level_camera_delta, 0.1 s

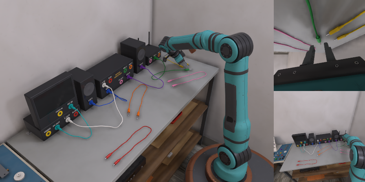R 321 912 1495, 64 76 9, -14 0 99, 29. Camera 955, -1 60 80, 100 2 0

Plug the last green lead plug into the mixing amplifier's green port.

R503523500500501501500
